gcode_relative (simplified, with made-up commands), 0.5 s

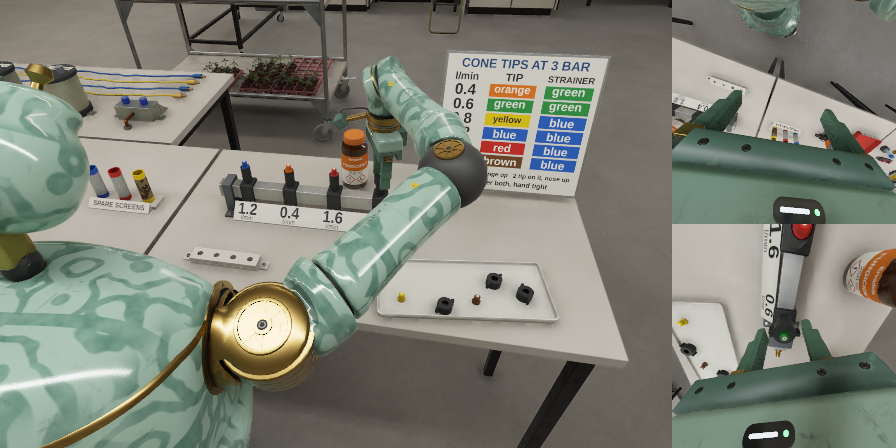R 575 -379 127, 0 1 -100, 97 23 1, 47. L 291 166 372, 1 0 -100, 0 100 0, 110. Base. Camera -195 -344 674, 75 6 -66, 5 -100 -4

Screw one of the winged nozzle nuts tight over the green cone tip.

T1 G91 G1 X0.5 Y0.5 Z-0.7 A0.1 B-0.2 C37.5 S20.2
